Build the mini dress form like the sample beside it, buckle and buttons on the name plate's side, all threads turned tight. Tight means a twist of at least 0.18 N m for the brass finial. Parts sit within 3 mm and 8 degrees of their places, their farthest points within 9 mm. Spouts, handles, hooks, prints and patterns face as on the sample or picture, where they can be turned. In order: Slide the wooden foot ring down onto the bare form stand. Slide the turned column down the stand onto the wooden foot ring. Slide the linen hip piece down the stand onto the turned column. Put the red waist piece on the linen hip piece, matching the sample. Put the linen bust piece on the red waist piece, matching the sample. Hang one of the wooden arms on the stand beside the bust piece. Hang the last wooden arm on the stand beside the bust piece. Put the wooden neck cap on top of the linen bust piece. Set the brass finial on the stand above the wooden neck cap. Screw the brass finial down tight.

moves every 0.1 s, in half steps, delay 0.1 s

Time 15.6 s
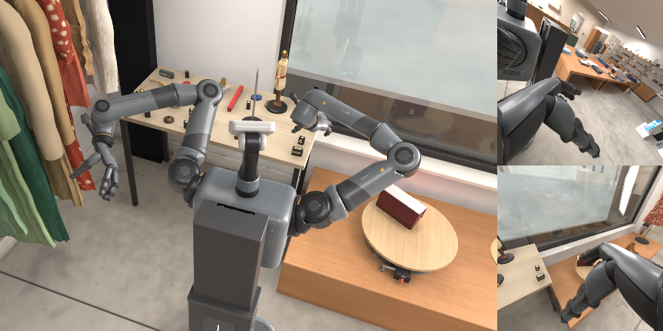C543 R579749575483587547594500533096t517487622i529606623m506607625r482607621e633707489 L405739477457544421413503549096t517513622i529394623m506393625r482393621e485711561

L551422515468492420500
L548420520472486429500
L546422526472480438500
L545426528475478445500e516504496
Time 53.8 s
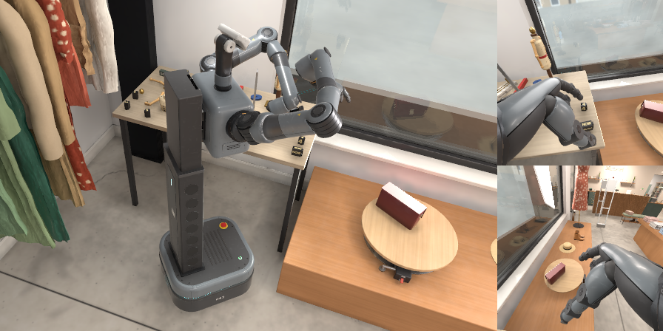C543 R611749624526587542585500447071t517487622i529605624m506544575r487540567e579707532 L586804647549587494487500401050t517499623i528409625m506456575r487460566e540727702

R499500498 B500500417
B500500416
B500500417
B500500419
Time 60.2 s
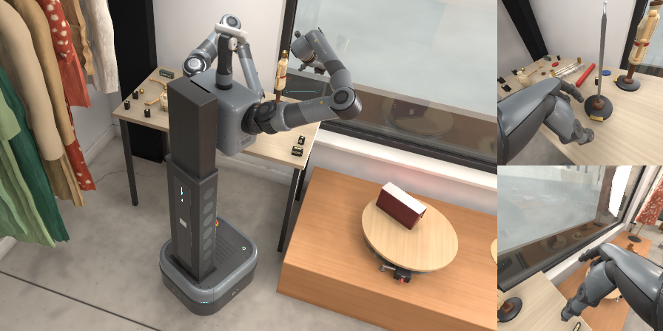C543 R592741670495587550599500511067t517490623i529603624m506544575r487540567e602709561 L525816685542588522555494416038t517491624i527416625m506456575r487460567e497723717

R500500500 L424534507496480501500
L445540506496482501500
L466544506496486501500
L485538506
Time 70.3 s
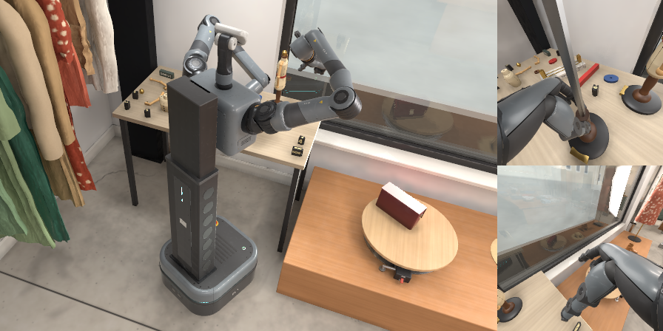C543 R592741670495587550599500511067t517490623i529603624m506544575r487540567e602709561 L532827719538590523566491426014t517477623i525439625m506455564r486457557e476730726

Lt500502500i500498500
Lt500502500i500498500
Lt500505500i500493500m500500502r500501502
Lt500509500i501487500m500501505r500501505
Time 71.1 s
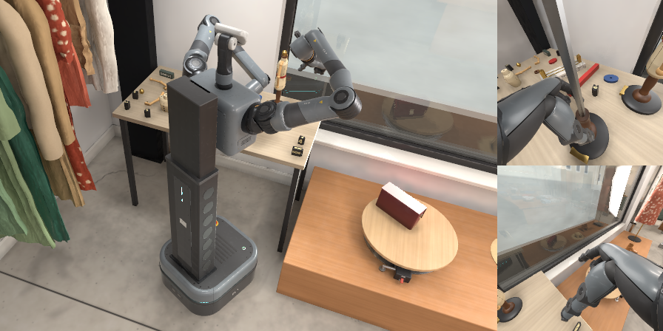C543 R592741670495587550599500511067t517490623i529603624m506544575r487540567e602709561 L532827719538590523566491425043t517495624i527415625m506457572r487459563e476730726

Lt500508500m500500502
Lt500501500
Lt500497500m500500501
hold
L497498497
L486488492
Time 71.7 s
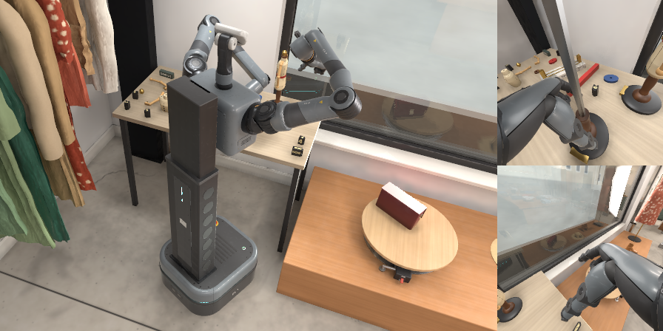C543 R592741670495587550599500511067t517490623i529603624m506544575r487540567e602709561 L532827719538590523566491425057t517504624i528404625m506456575r487460566e476730726

L474478486500498500500
L463470482500486500500
L456468478501476502500
L454472479501468502500e496490495
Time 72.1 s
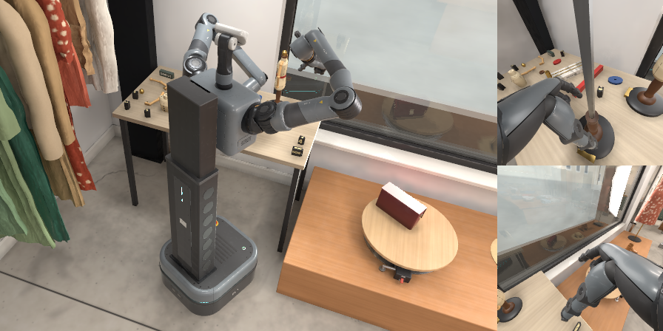C543 R592741670495587550599500511067t517490623i529603624m506544575r487540567e602709561 L527823716537590524569490428057t517504624i528404625m506456575r487460566e472727726

L455480483501462502500
L453488488501460502500
L450498493501462502500
L450508497501462502500
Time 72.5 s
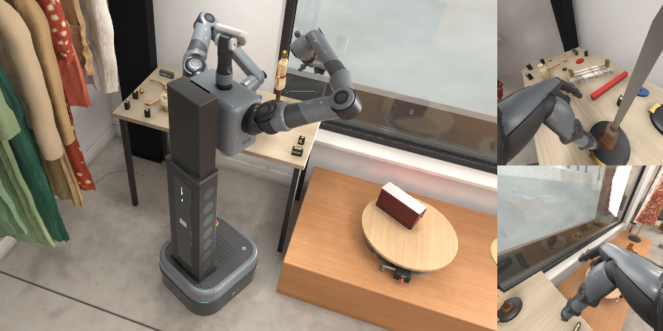C543 R592741670495587550599500511067t517490623i529603624m506544575r487540567e602710561 L517818712529590533586491449057t517504624i528403625m506456575r487460566e470726726

L451512499501462502500
L451514501501462502500
L451514501501462502500
L449516502499462503500
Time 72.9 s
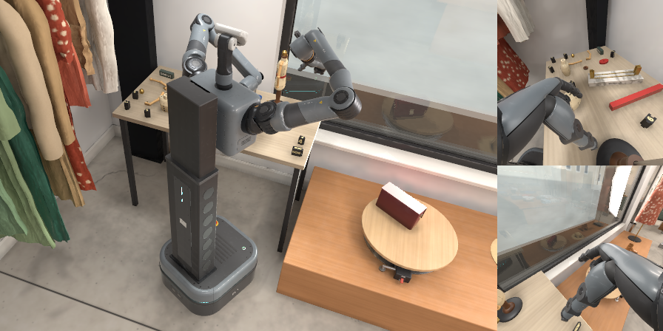C543 R592741670495587550599500511067t517490623i529603624m506544575r487540567e602710561 L506820712517590540597492476057t517504624i528403625m506456575r487460566e466730727

L450514504500460500500
L449514502500460500500
L451514501501462502500
L451516501501462502500
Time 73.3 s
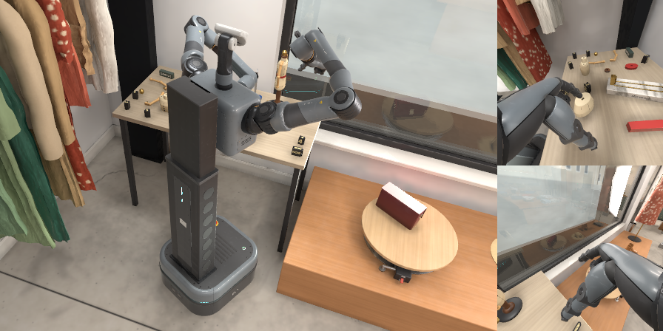C543 R592741670495587550599500511067t517490623i529603624m506544575r487540567e602710561 L494823713504590544600493505057t517504624i528403625m506456575r487460566e459732727

L452516503501462502500
L453516505498462501500
L455520504498462501500e466502494
L463528505501464502500
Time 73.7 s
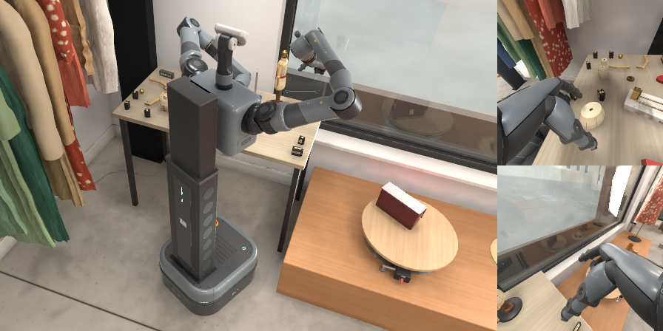C543 R592741670495587550599500511067t517490623i529603624m506544575r487540567e602710561 L483827713490590543594494534057t517504624i528403625m506456575r487460566e450734726

L473536508501466502500
L484534508500476500500
L491528505500488500500
L496516501
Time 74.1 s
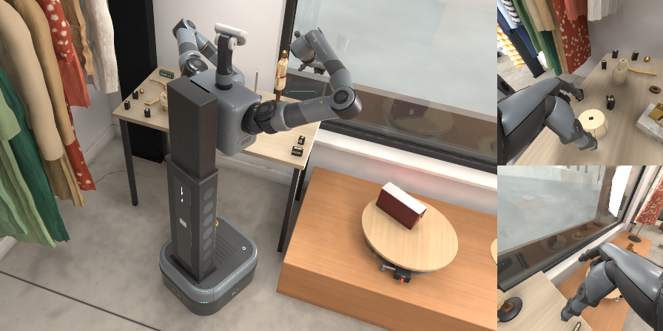C543 R592742670495587550599500511067t517490623i529603624m506544575r487540567e602709561 L476834714480590539583495555057t517504624i528403625m506456575r487460566e447737726

hold
hold
hold
hold
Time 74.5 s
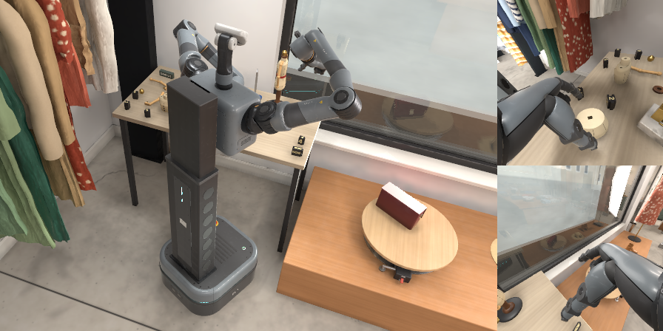C543 R592741670495587550599500511067t517490623i529603624m506544575r487540567e602709561 L475836714479590539582495556057t517504624i528403625m506456575r487460566e447738726

L498510505t500495500i499506500
L496522508
L495528510t500496500i499505500
L493530511t500496500i499506500
L495526510t500496500
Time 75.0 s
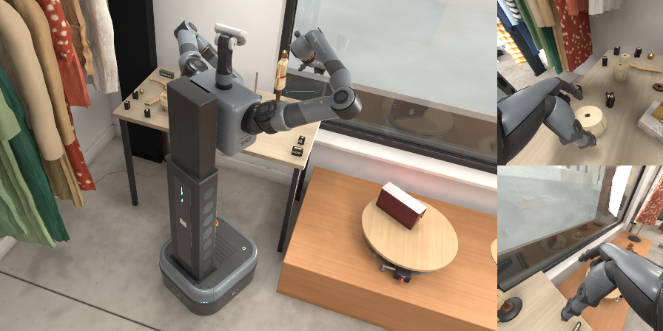C543 R592741670495587550599500511067t517490623i529603624m506544575r487540567e602709561 L475840716479590539582495556050t517499624i528409625m506456575r487460566e448740727

L496518506t500496500i499505500
L497508503t500496500i500505500
Lt500496500i500505500
Li500505500
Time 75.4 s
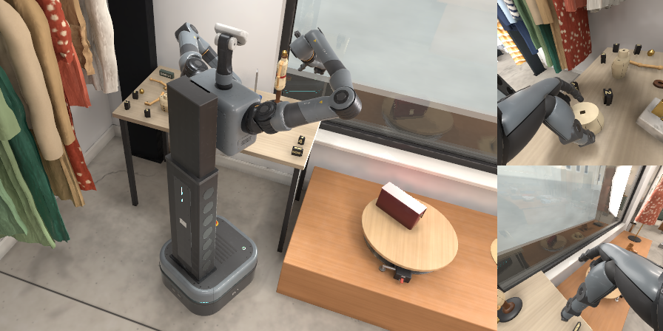C543 R592741670495587550599500511067t517490623i529603624m506544575r487540567e602709561 L474844718479590539583495556042t517494624i527416625m506456575r487460566e449742727

Lt500497500i500505500
Li500505500
Lt500498500i500505500
Lt500497500i500505500
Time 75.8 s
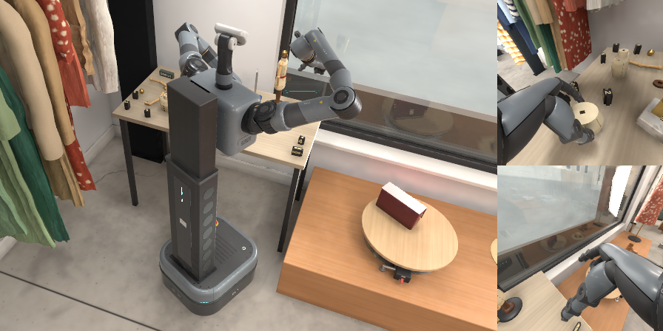C543 R592741670495587550599500511067t517490623i529603624m506544575r487540567e602709561 L474844718479590539582495556035t517491624i526422625m506456575r487460566e449742727

Lt500497500i500505500
Lt500496500i500505500
Lt500499500i500501500
Lt500495500i500505499m500500499
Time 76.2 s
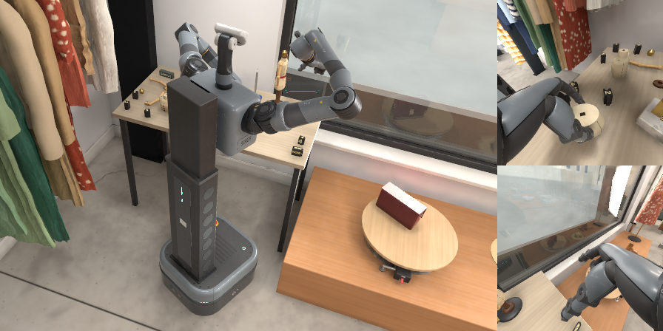C543 R592741670495587550599500511067t517490623i529603624m506544575r487540567e602709561 L474844718479590539582495556030t517489624i526427625m506456575r487460566e449742727

Lt500489499i499509498m500500497r500500497
Lt501486498i499512497
Li499512497m500500497r500500497
Lt502486499i499514497m500500497r500500497
Li499514497m500500497r500500497
Lm500500497r500500497
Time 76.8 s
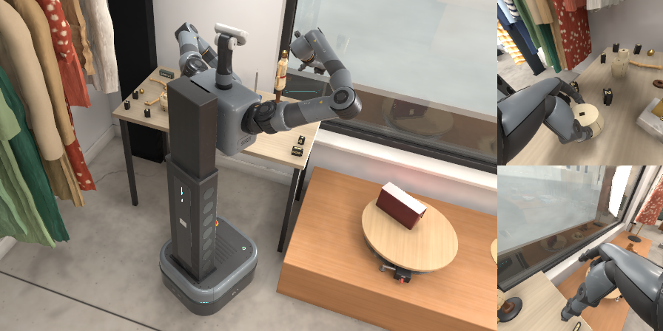C543 R592741670495587550599500511067t517490623i529603624m506544575r487540567e602709561 L474844718479590539582495556028t516486623i526428625m506456571r487460562e449742727

L500498500m500500497r500500497
L501482502
L501462502500502500500m500500497r500499498
L502440506500516500500
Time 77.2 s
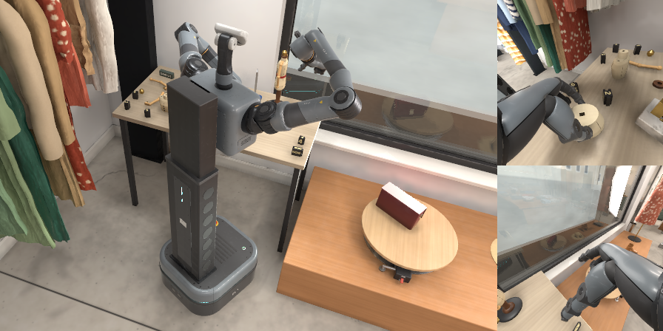C543 R592741670495587550599500511067t517490623i529603624m506544575r487540567e602709561 L474842718479590539582495556028t516486624i526428625m506456567r487460559e448741727

L503424514500530500500
L507420525500536500500t503486498m500499498r500499499
R499500498 L513422534500538500500
L519430544501538502500
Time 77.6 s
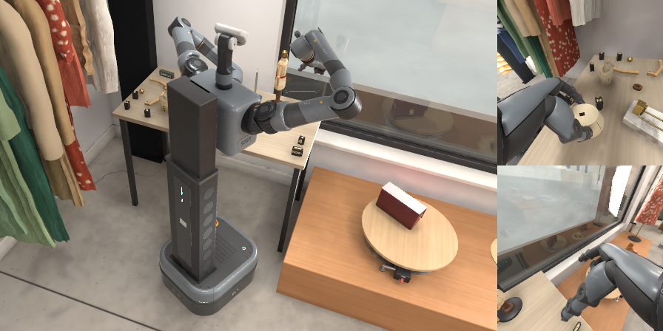C543 R592741670495587550599500511067t517490623i529603624m506544575r487540567e602709561 L475827721487590542591494540028t516487624i526428625m506456564r487459557e441733724

L521436552501538502500
L526444559502538499500
L530450563502538499500
L533454565501538502500
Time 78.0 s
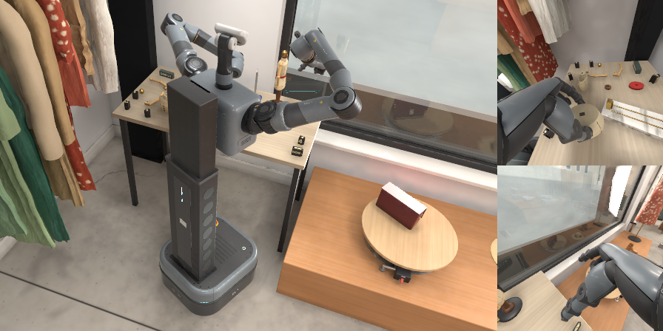C543 R592742670495587550599500511067t517490623i529603624m506544575r487540567e602709561 L480813732500590544599494512028t516486624i526428625m506455563r487458557e434727719

L536454561500538500500
L539450558502538499500e486482486
L542444550502538499500
L547440540502538499500
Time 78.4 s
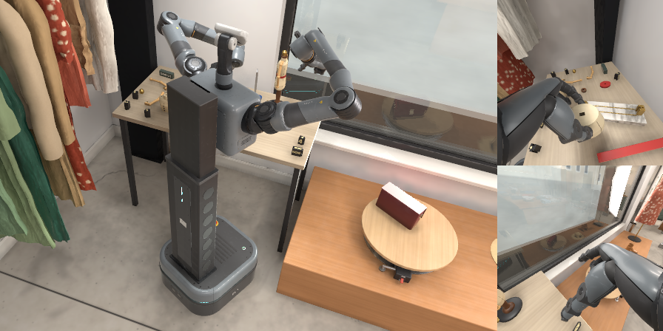C543 R592742670495587550599500511067t517490623i529603624m506544575r487540567e602709561 L488803746512590542598495483028t516486624i526428625m506455563r487458557e430724716

L548438531500538500500
L551436522500540500500
L553434510500540500500
L552432498502538499500
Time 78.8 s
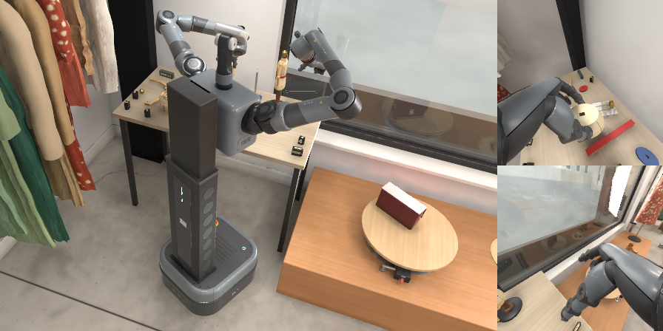C543 R592741670495587550599500511067t517490623i529603624m506544575r487540567e602709561 L499789753524590537589495455028t516486624i526428625m506455563r487458557e428722714

L553434489502538499500
L553436476500538500500
L549440467499538498500
L546444457499538498500
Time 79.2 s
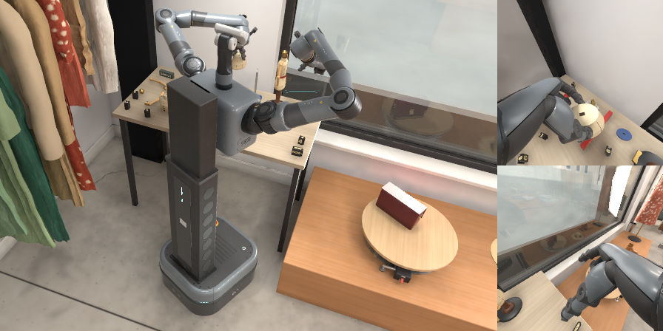C543 R592742670495587550599500511067t517490623i529603624m506544575r487540567e602709561 L511775751533590529573495432028t516486624i526428625m506455563r487458557e428720713

L543448450500538500500
L541452444500538500500
L539456439500538500500
L536458435500538500500
